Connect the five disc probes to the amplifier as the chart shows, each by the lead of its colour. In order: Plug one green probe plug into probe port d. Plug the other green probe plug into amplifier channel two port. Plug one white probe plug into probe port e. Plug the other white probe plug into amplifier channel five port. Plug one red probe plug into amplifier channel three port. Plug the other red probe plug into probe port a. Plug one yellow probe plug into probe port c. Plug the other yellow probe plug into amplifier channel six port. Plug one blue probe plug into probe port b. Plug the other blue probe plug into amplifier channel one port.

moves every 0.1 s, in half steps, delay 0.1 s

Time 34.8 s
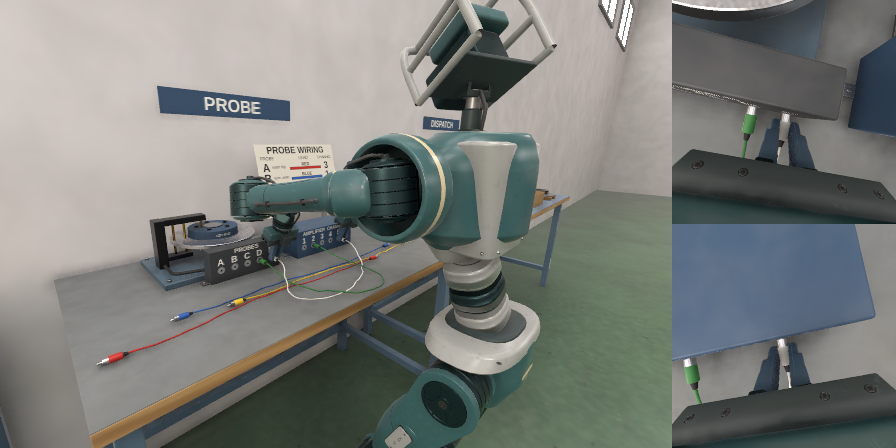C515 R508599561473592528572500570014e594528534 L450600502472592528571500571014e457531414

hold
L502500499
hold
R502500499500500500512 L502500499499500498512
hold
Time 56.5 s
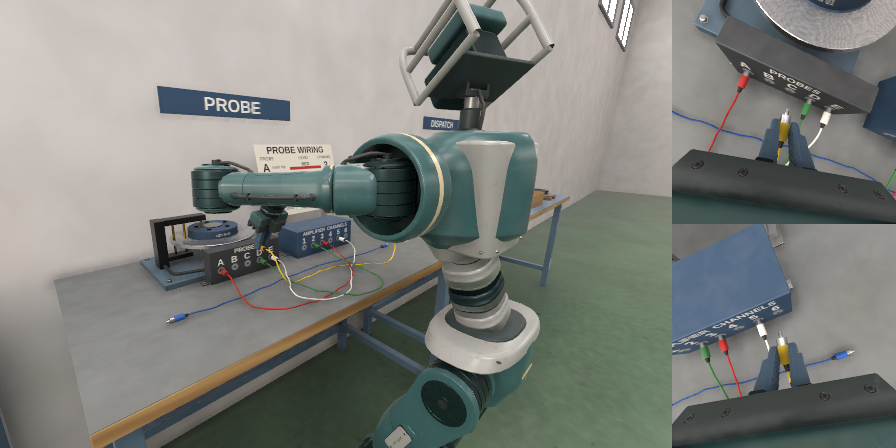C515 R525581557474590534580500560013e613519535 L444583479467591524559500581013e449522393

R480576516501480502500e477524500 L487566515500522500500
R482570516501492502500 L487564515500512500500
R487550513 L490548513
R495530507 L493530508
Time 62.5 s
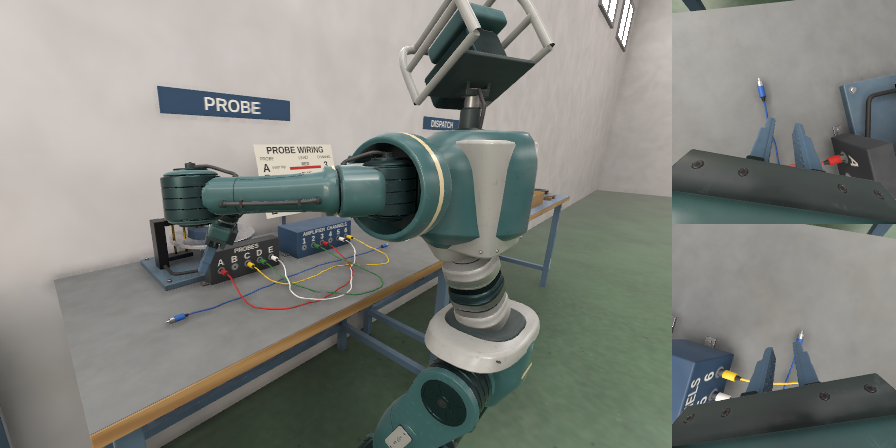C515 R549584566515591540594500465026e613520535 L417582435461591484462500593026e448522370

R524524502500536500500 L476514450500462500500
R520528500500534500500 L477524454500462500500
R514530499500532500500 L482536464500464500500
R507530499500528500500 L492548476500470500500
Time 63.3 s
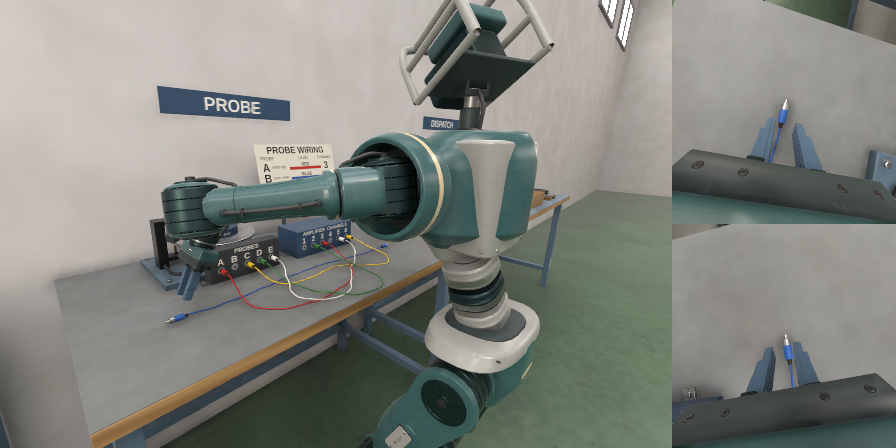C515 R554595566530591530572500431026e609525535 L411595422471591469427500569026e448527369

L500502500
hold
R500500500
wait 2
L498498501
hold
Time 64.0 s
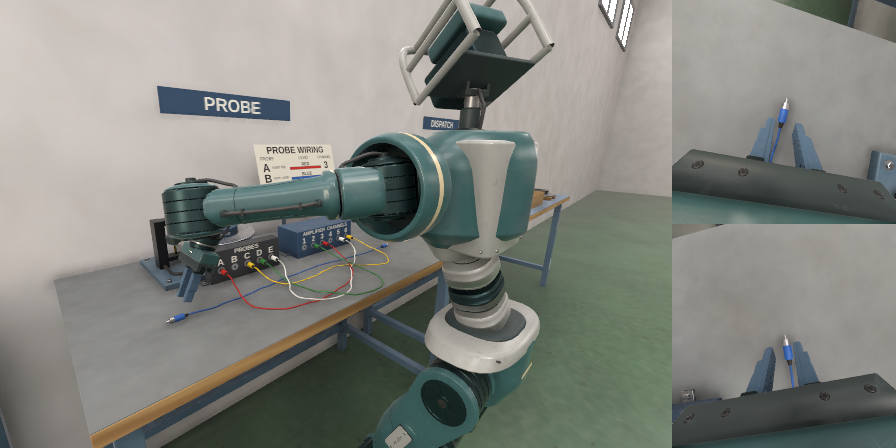C515 R554595566530591530572500431026e609526535 L411596422471591469427500569026e448527369

hold
hold
R499504498 L498504497
R499508498 L495508494
R499516498500502500500 L491514489500502500500
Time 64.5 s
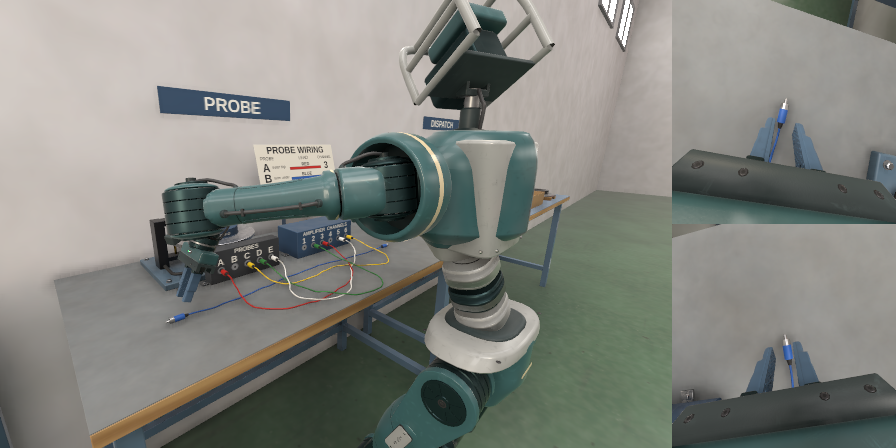C515 R554596566529591530572500431026e609526535 L410596422471591469427500569026e448527369

R500524497500504500500 L489520486500504500500
R500530497500504500500 L489530486500504500500
R499532498500504500500 L491534489500504500500
R500532500 L494534492
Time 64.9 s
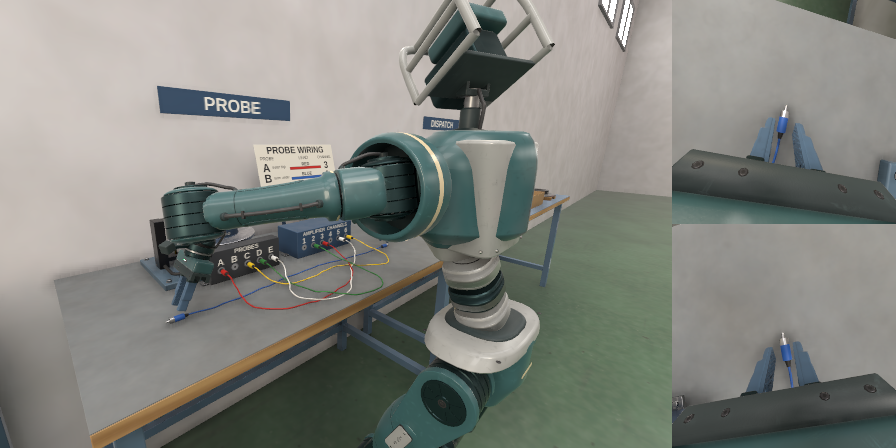C515 R554601565530591529570500429026e608528535 L408601419470591470429500570026e448529368

R501526502 L498530497
R501518502 L497522500
R500512500 L498514501
L500506500
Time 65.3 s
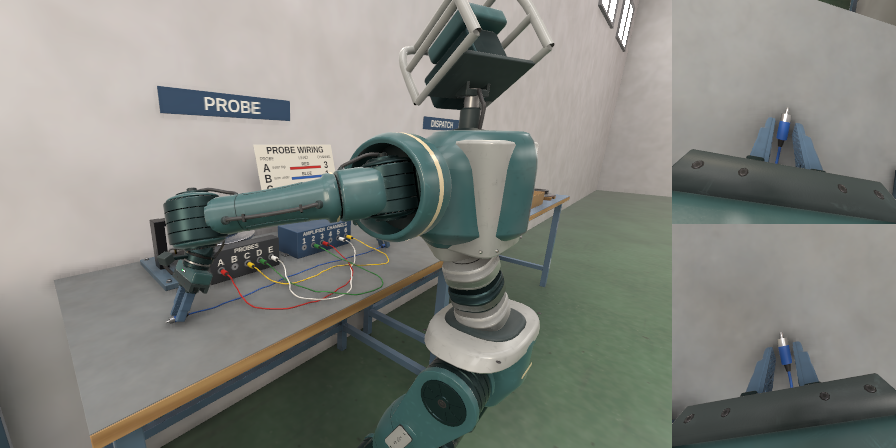C515 R554606566531591529570500428026e606530534 L407607418470591470430500571026e449531369

hold
hold
R500500500500500500474 L500500500500500500474
hold
hold
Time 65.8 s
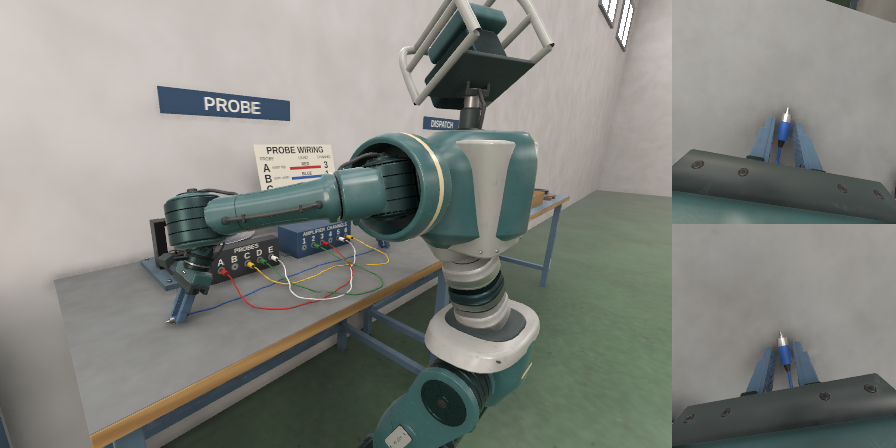C515 R554607565531591529570500428023e606531534 L407608418470591470430500571022e449531369

hold
hold
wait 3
R499494498 L501494502
R498484497 L502486503
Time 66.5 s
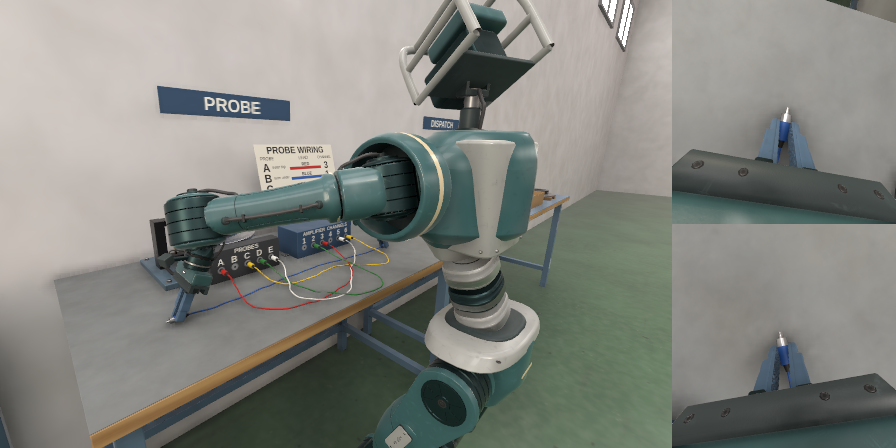C515 R554607565531591529570500428014e606531534 L407608418470591470430500571014e449531369

R492468493 L508470507
R486448485 L513450513
R473432475500498500500 L519436521500506500500
R459426466500490500500 L525430532500516500500
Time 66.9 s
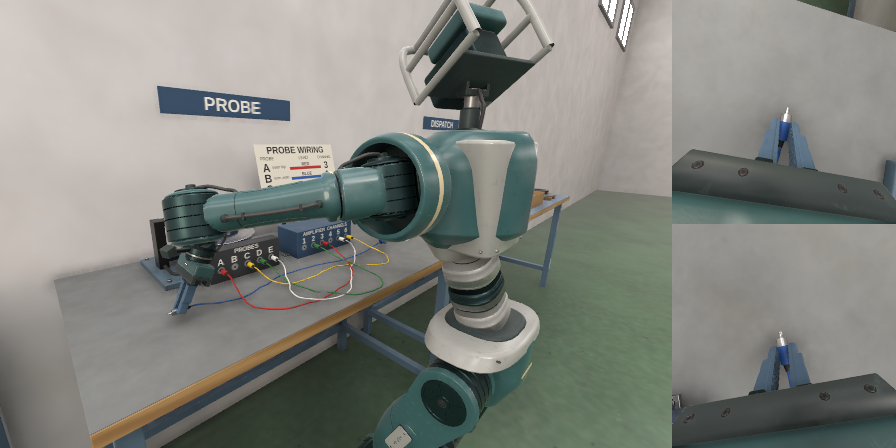C515 R553600564530591529570500428013e606528535 L409601420470591470430500571014e449529368

R448432459500480500500 L527436537500524500500
R445444459500470500500 L525448539497530500500
R445458462499466498500 L525460539497534500500e498480507
R445466462500464500500 L526462540500536500500e498480504
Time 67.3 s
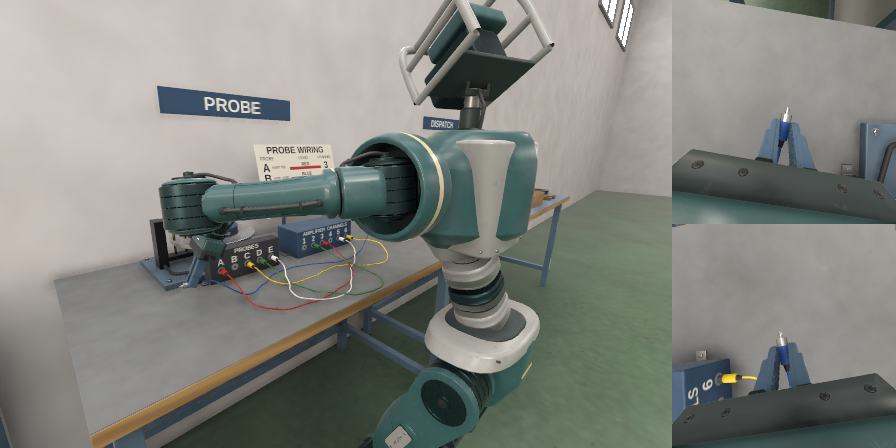C515 R542585556526591534579500439013e602523535 L414587427465590476443500582014e448524368

R444470460500464500500 L526464540500536500500e498482504
R444472458500464500500 L526468540500534500500
R442472459500464500500e466482496 L527470545500534500500
R442474459498462501500e465478491 L527470545500534500500
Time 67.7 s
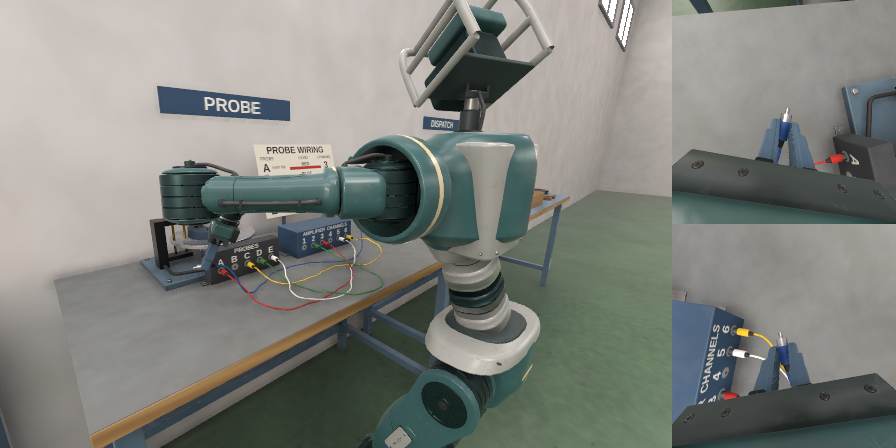C515 R530578547516591539593500463013e595520534 L420580436460590486467500594014e448521370

R441474457498462501500 L527470545500536500500
R441474457500464500500 L530472545500536500500
R441472457500464500500 L529470546500534500500
R443474456500464500500 L530474548500536500500
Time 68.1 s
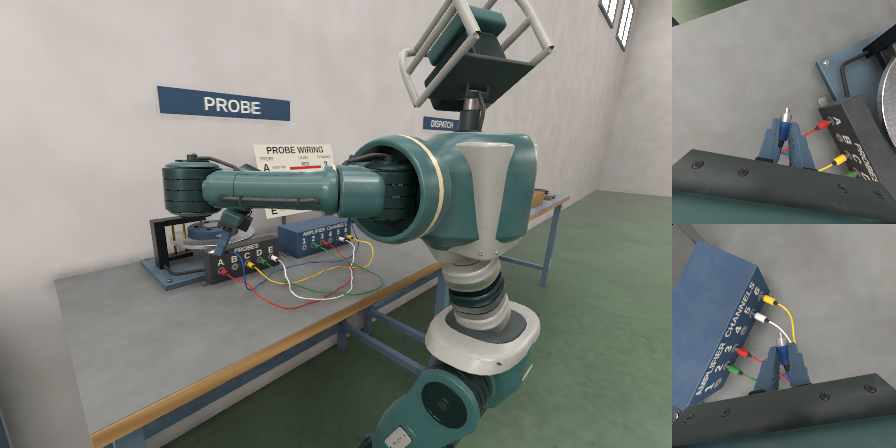C515 R517573538504591542600500490013e587516533 L426573446457590497493500600014e447518373

R441474457501464502500 L531478549500536500500
R441476457498464501500 L529484551500534500500
R440482458498464501500 L526496553500534500500
R437492458500464500500 L522510551500536500500
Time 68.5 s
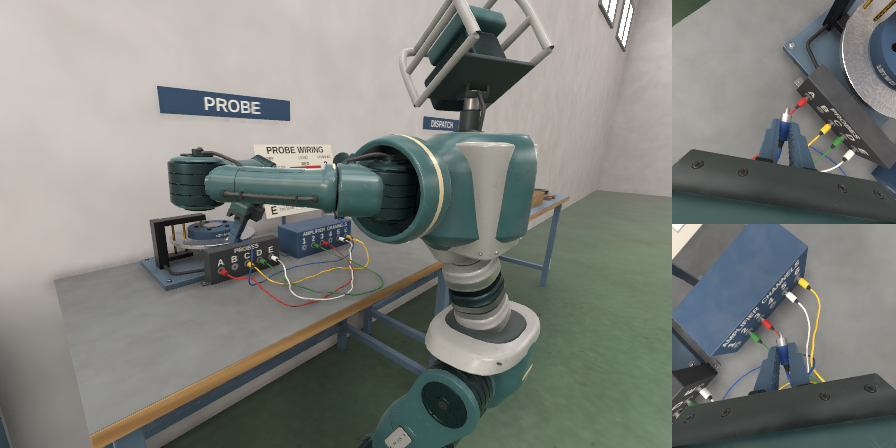C515 R504567528493591541598500518013e579513530 L433568457458590508520500598014e447516378

R436508461500462500500 L517526548502536499500
R439526467500462500500 L509538541502534499500
R447544481501464502500 L503548533501534502500
R458558492500464503500 L497554525501536502500
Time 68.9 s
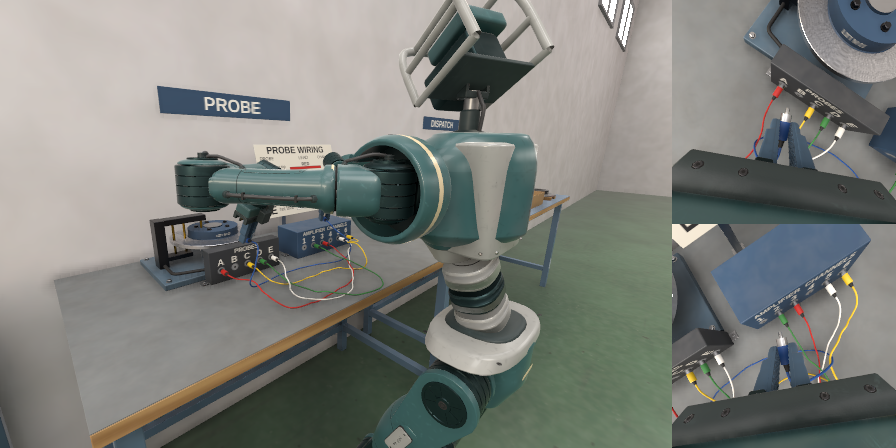C515 R490568520482591537590500545013e570514526 L437573467463591519545500589014e447519383

R468572502498466501500 L493560521500536500500
R473584508500468500500 L489566519500532500500
R479588512500476500500 L490570516500524500500
R484582512 L487570513500514500500
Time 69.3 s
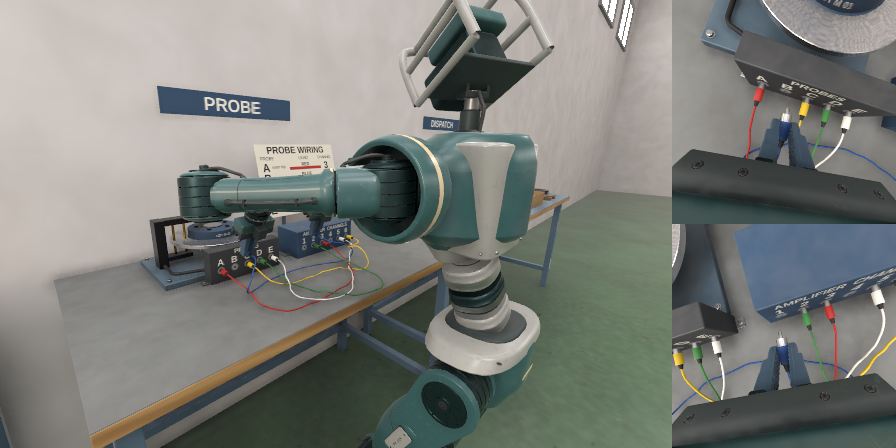C515 R482584520472591532575500566013e568522525 L435586472468591528566500575014e447524383

R489562511500498503500 L489556511
R493540508 L493538508
R497520505 L497520502
hold
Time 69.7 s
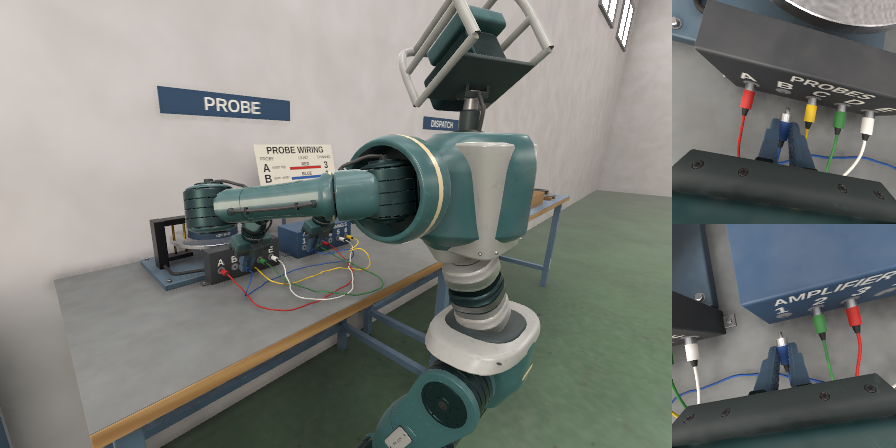C515 R479598523470591530572501570013e567530523 L433599475470591530571500570014e448530385

R500502500
hold
hold
hold
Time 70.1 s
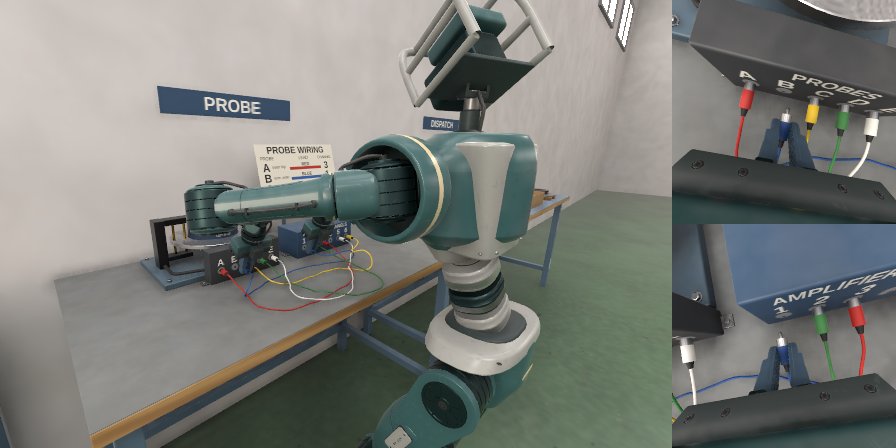C515 R479599523470591530572501570013e566530523 L433600475470591530571500570014e448530386

hold
hold
hold
hold
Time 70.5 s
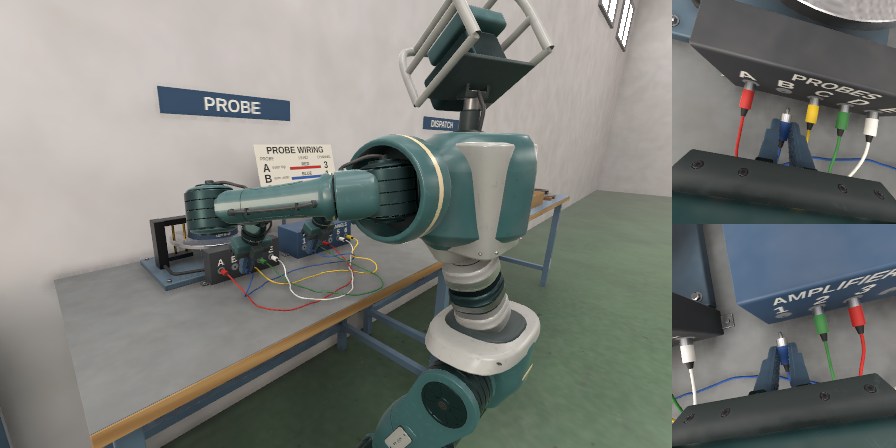C515 R479599523470591530572501570013e566530523 L433600475470591530571500571014e448530386

hold
hold
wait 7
R501500504 L496500501
R502500509 L490502500
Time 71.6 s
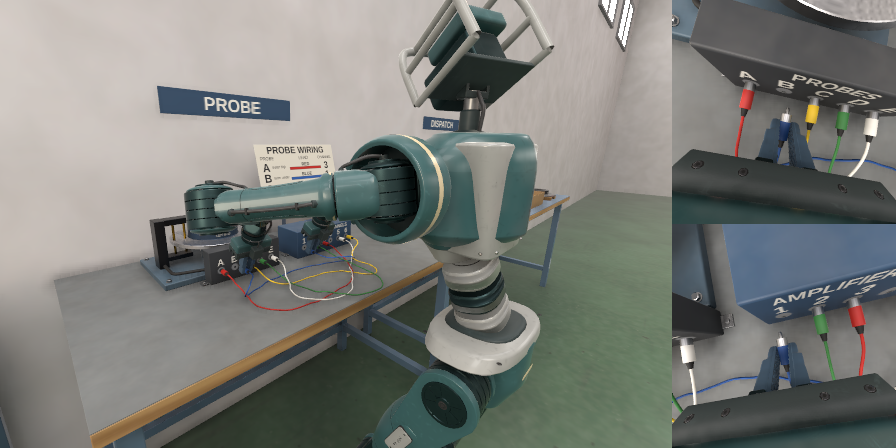C515 R479599523470591530572501569013e567530523 L433600475470591530571500571014e448530386

R500500516499500498500 L484502502
R495500519 L478500504
R492500516500498500500 L482500506
R493500511 L488500507
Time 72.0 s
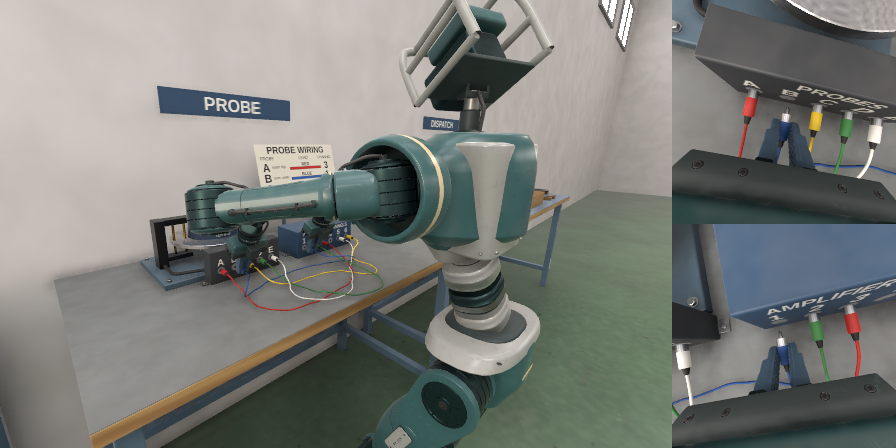C515 R479599526471591529572501569013e567530523 L430600475470591530571500570014e448530386

R493498508 L491500507
R493498508 L491500507
R492500509 L492500509
R489500511 L489500511
